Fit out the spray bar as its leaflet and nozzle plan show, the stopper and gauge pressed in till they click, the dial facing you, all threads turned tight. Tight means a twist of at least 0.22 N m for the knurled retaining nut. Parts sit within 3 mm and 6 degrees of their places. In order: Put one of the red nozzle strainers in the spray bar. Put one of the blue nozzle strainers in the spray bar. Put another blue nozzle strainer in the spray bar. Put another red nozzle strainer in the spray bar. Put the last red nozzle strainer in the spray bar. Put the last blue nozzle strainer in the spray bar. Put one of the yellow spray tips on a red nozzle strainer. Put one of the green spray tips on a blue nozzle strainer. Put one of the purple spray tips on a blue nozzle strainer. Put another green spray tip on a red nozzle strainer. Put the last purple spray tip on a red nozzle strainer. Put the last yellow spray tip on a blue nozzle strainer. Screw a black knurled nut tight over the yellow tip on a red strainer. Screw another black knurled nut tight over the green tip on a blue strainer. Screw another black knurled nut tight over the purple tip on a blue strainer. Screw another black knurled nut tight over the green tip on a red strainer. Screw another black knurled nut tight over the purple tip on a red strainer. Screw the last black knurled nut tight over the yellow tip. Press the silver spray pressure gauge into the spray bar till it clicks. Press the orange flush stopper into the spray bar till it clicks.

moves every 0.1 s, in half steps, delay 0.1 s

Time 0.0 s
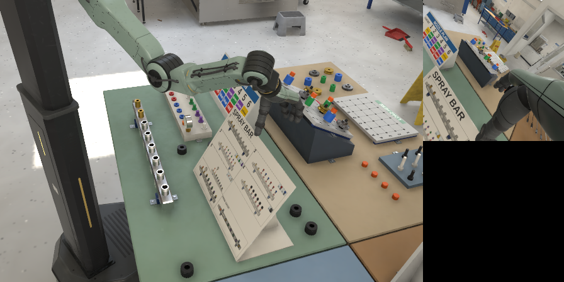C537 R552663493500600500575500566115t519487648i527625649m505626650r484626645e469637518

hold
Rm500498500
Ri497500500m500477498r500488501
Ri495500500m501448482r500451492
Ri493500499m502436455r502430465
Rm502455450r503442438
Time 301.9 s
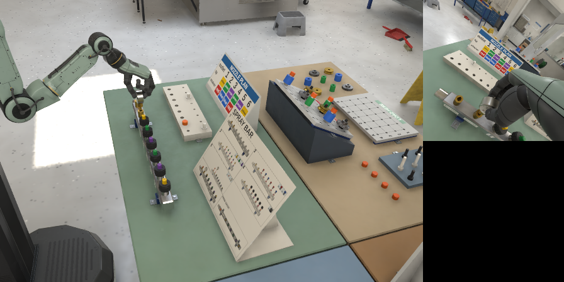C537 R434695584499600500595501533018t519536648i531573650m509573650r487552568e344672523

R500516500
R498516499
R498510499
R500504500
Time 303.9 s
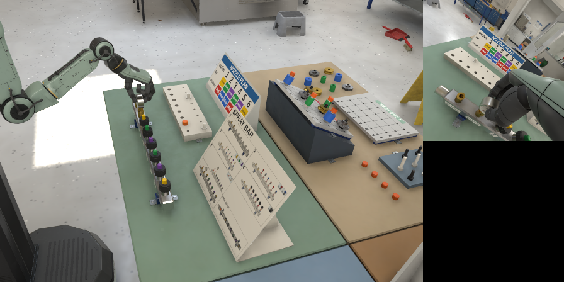C537 R434700583498600499595502532018t519536648i531573650m509573650r487552568e343673522

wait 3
R500494500t502518495i499491497m499491497
R500498500500498500500t500501500i500499500m500499500
Rt500499500i500501500m500501500
R500498500500500500500
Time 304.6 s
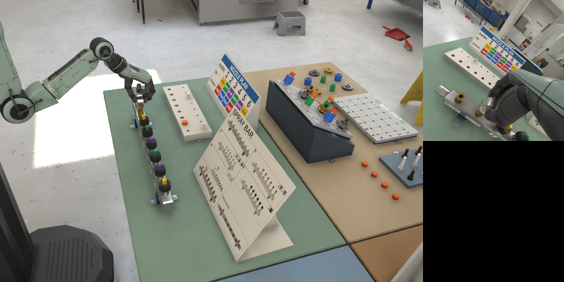C537 R434700583499600499594502533020t519534649i531574650m508574650r487552568e343672522

Rt500500499i500501499m500501499
Ri500501500m500501500
Rt500497499i500505500m500505500r500500501
Rt500494500i500509500m500508500r500498505
Rt500491500i500510500m500510500r500499506
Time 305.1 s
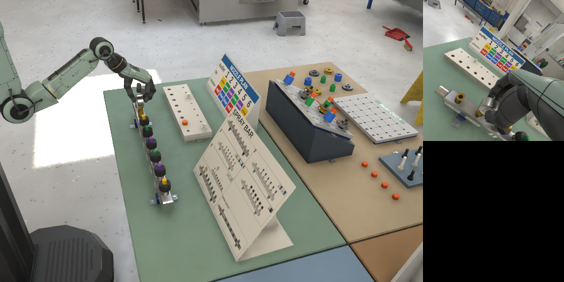C537 R434700583499600499594501533027t519531648i531577650m509578650r487552568e343672522

R498496499t500495500r500499506
R498484499t500499500r500499506
R500468500t500503500i500499500m500499500r500498506
R504452500t501511499i499494499m499494499r500498503
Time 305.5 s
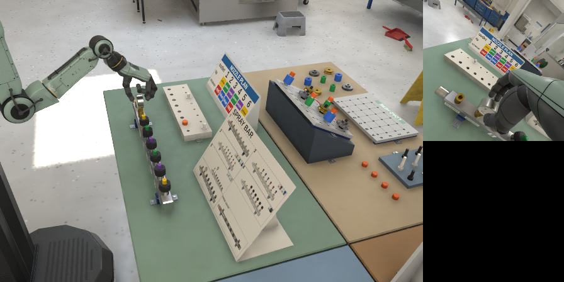C537 R434697583499600499594501533041t519526648i531586650m509586650r487550577e343672522

R516448502t500502500i500497500m500497500r500499502
R541458506t500505499i500497499m500497499
R566480508499502502500t500498501i500501501m500501501
R586508508i500501500m500501500
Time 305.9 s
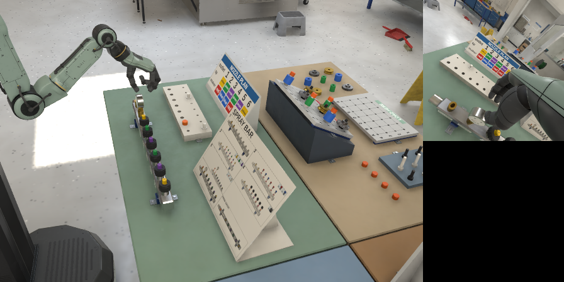C537 R440688584499600499594501533030t520532648i531581649m508581649r487548580e350672527

R593530506t500498501
R589546505
R583558504502502496500
R577566502
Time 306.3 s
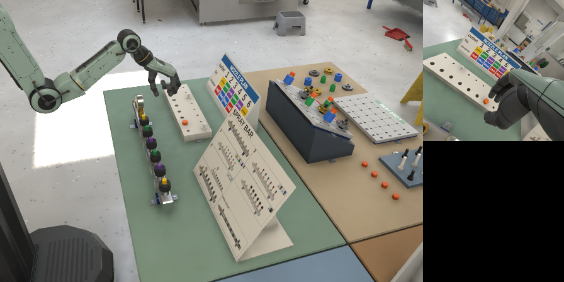C537 R460695586497600499595503532034t520530649i531583650m508583650r487548580e363669533

R571570501
R565574501502500494500
R552570500
R532558500
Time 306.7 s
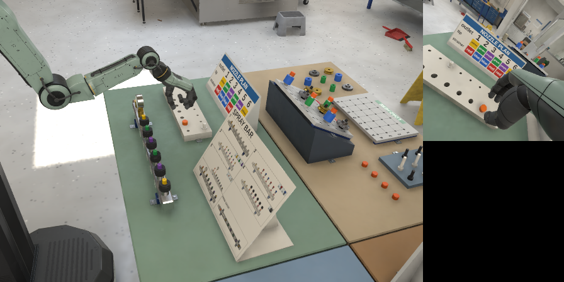C537 R475711586498600500595502532034t520530649i531583650m508583650r487548580e371667535

R513542499
R504524500
R500512500
hold
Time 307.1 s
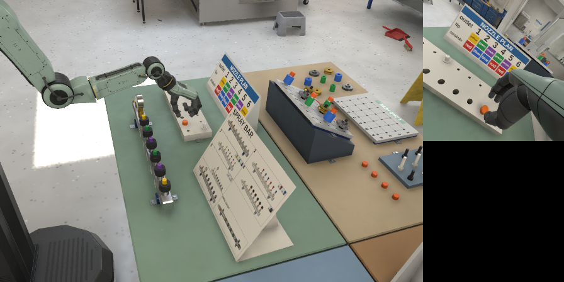C537 R478718586499600500595501532034t520530649i531583650m508583650r487548580e374666536

hold
R500502500
hold
hold
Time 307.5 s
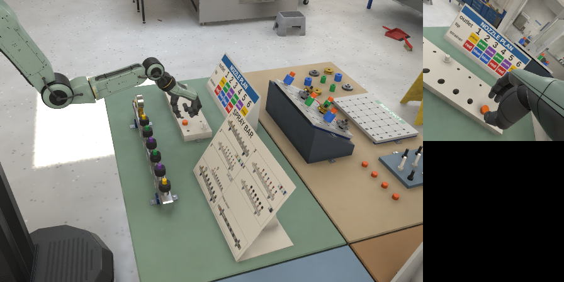C537 R478719586500600500595500532034t520530649i531583650m508583650r487548580e373666536

hold
R500510500500502500500
R498522499
R498530499
R500534500t500502500i500499500m500499500
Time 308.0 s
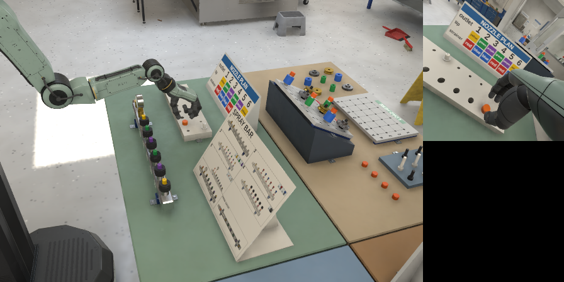C537 R478721586500600500595500531034t520530649i531583650m508583650r487548580e373666536

R500530500t500506500i500496500m500496500
R500520500m500496500
R500508500t500505500i500496500m500496500
Rt500504500i500496500m500496500
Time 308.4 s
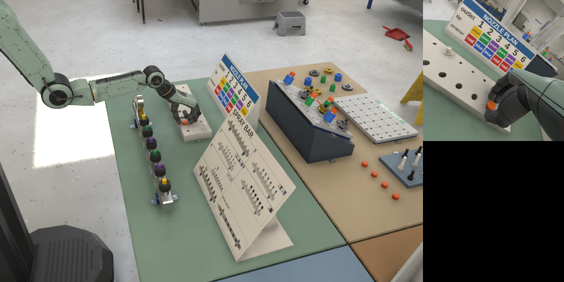C537 R478727586500600500595500531026t520534649i531580650m508580650r487548580e373666536

R500500500t500504500i500496500m500496500
Rt500505500i500496500m500496500
Rt500506499i500496500m500495500
Rt500501499i500495500m500501500
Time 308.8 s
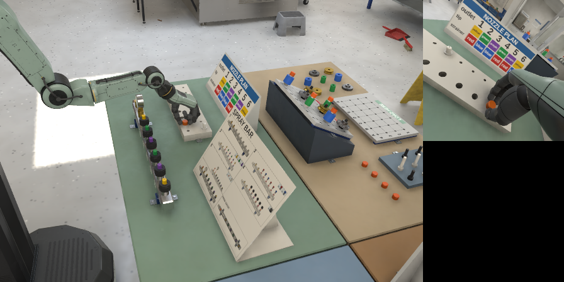C537 R478728586500600500595500531019t520537649i531575650m508575650r487548580e373666536

Rt500507498i499498499m500498499
Rt501517495i499495498m499494497r500500497
Rt502525492i498492497m499490496r500500496
Rt502520494m499491497
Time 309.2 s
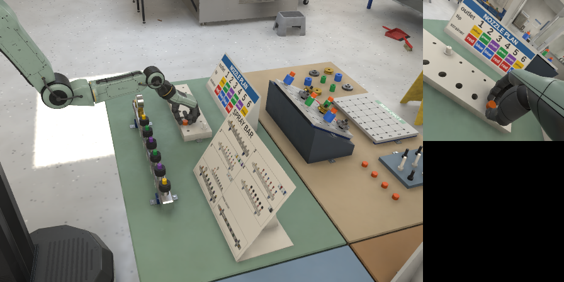C537 R478728586500600500595500531016t519539649i531573650m508574650r487548579e373666536

Rt503520493m500491496r500500497
Ri499491497m500490496r500500497
Rt503522493i499490497r500500497
Rt503524491i498489496m500489495r500501497
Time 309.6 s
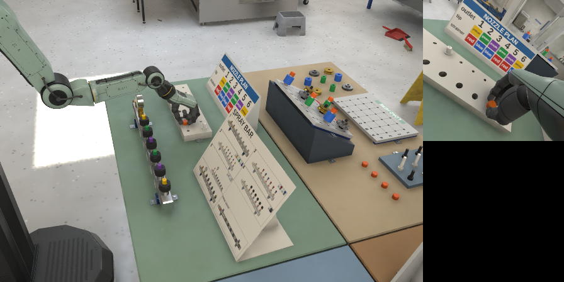C537 R478728586500600500595500531014t520540648i531574650m508574649r487548574e373666536

R502492501i498489496r500501497
R502480501r500501497
R497462503r500501497
R488444508
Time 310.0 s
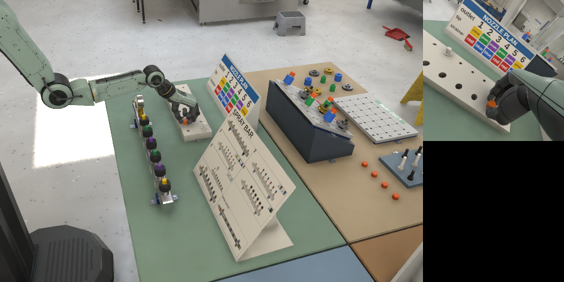C537 R478726586500600500595500531014t520541648i531573649m508574649r487550570e373666536

R469438517
R446440532m499488495r500502499
R429448540497500501500
R421454543
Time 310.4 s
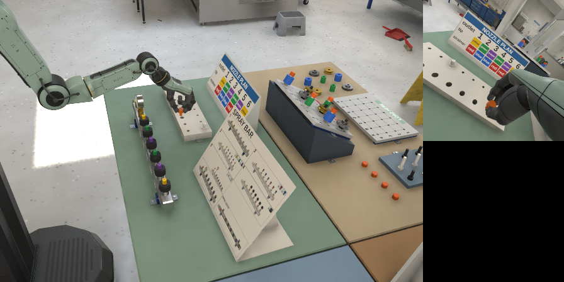C537 R472713590500600500595499531014t520541648i531573650m508574649r487551568e369667536

R418460542
R415462538
R413464533
R408466524
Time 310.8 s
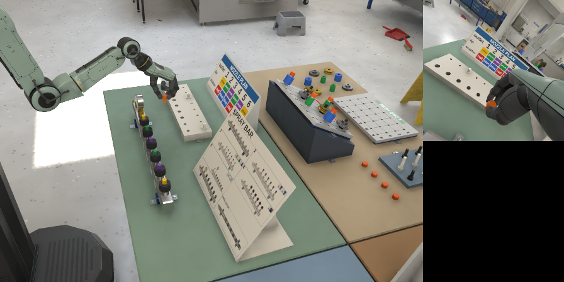C537 R454703599501600500595499530014t520541648i531573650m508574649r487552568e360670535

R407474515500500500500
R410484508
R426498502501498503500
R453514498
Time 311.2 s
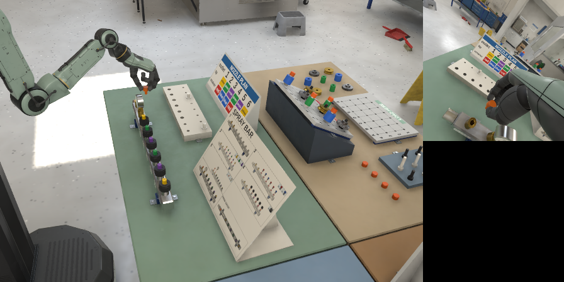C537 R434697602502600500595498530014t520541648i531573650m508574649r487552568e350672531

R475522498
R489516500
R497510501
hold
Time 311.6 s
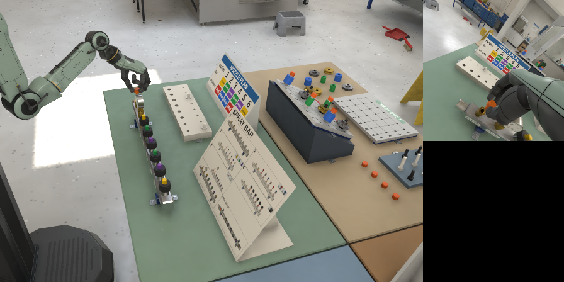C537 R427700602501600500595499531014t520541648i531573650m508574649r487552568e346672527

hold
hold
hold
hold
R498512499
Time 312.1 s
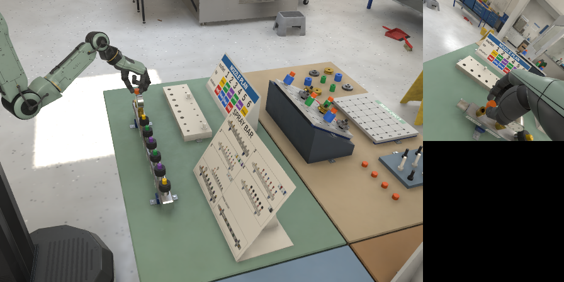C537 R427701602501600500595499531014t520541648i531573650m508574649r487552568e346672527

R496522498
R498524499
R500520500
R500516500
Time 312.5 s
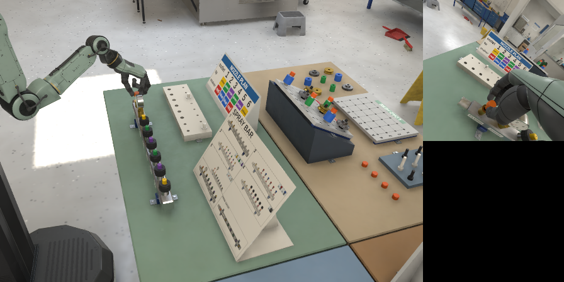C537 R427705602501600500595499531014t520541648i531573650m508574649r487552568e345672526

R500516500501500498500
R500518500
R498520499
hold
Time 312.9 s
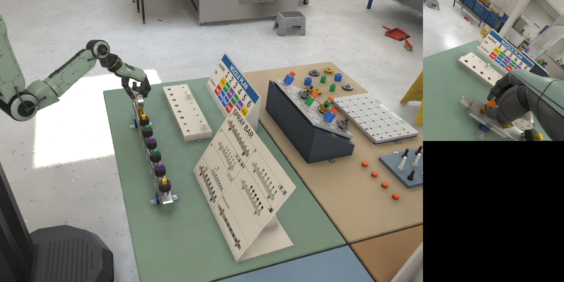C537 R427709602501600500595499531014t520541648i531573650m508574649r487552568e344672525

R500504500
hold
hold
R500506500t503526490i497486495m499486494
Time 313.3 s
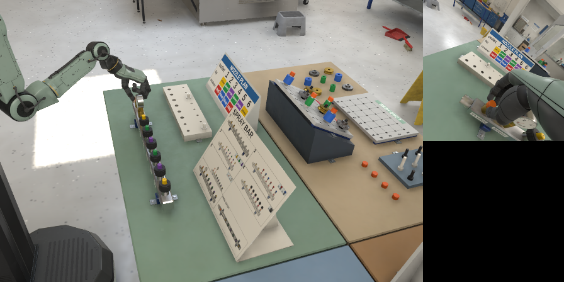C537 R427710602501600500595499531014t520541648i531573649m508574649r487552568e344672524

R500512500502500501500t503529489i497485494m499485493
R501514498t503530488
R501520498
R500524500
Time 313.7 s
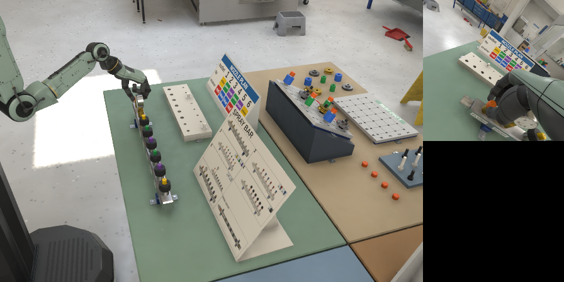C537 R427710602502600502595498531013t519541648i530573649m507573649r487552568e344672524

R500526500t504532487i498487495
hold
hold
R500516500
R500506500
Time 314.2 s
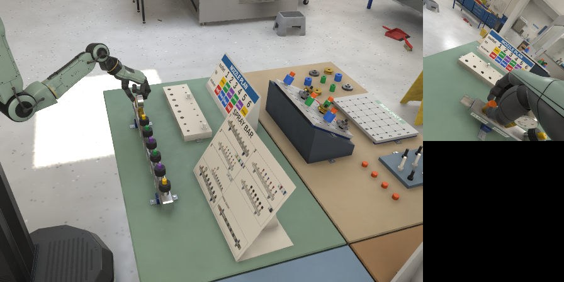C537 R427711602502600502595497531013t519541648i531572649m507573648r487552568e343672524

R502500501
R502494501
R500492500
R502492501
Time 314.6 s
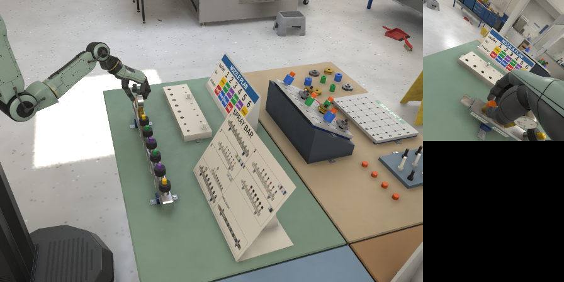C537 R426710602501600501595499531013t519541648i531573649m507573649r487552568e344673524

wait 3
R502496501t502516495i499493498m500493497
R500500500t500501500i500500501m500499500
Rt500499500i500501500m500501500
R500500500
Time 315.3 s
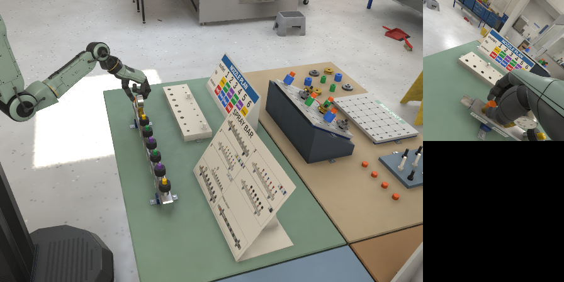C537 R427710602501600501595498531016t519539649i531574650m507574649r487552568e344672524

Rt500500499i500501499m500501499
R500500500m500501500
Rt500496500i500505500m500505500r500500501
Rt500490500i500509501m500510501r500498505
Rt500495500i500503500m501503500r500499506
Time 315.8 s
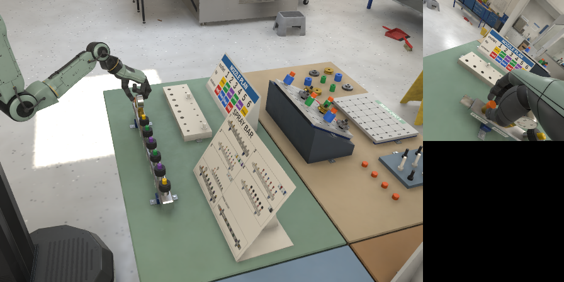C537 R427710602501600501595499531020t519537648i531576649m507577649r487552568e344672524

R500490500t500496500i500504500m501503500r500499506
R500474500t500496500i500505500m500504500r500499506
R496448498t500493500i500509500m500508500r500498505
R489426495t500490500i500511500m500510500r500498504
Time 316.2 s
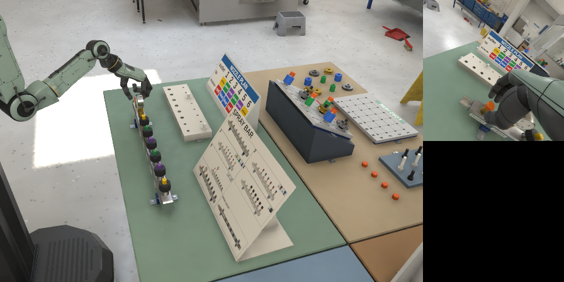C537 R427707602501600501595498531034t519530648i531583649m508584649r487550576e344672525

R481412494t500489500i500511500m500511500
R473406491m500507500
R472408490i500502500m500502500
R473418491
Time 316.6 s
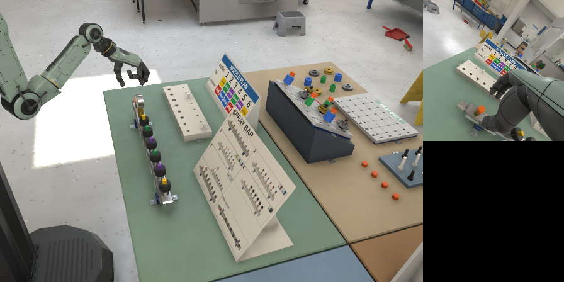C537 R423689601502600502595498531059t519518648i531596649m508596650r487548579e346672527

R477446493
R483476495
R488498497
R494506498
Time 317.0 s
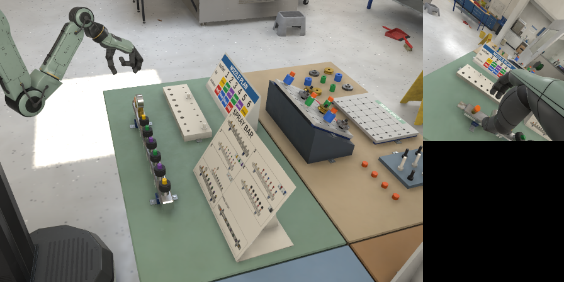C537 R418677599502600502595498531060t519517648i531596649m508596650r487548579e348672530

R498506499
hold
hold
hold
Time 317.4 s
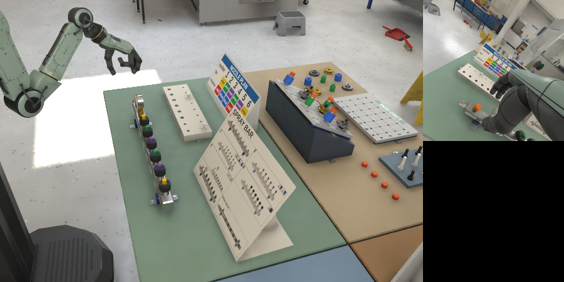C537 R417678599501600501595499531060t519517648i531596649m508596650r487548579e347672530

hold
hold
hold
hold
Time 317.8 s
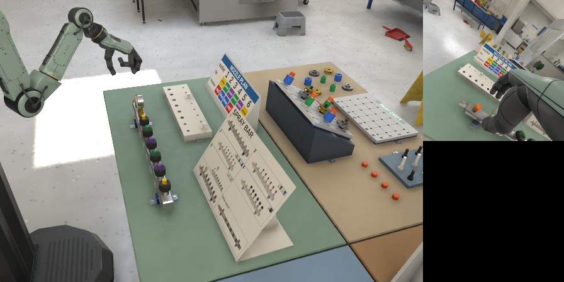C537 R417678599501600501595499531060t519517648i531596649m508596650r487548579e347672530

hold
hold
hold
hold
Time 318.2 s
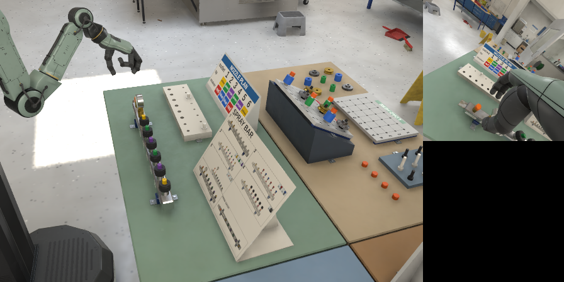C537 R417678599501600501595499531060t519517648i531596649m508596650r487548579e347672530

done
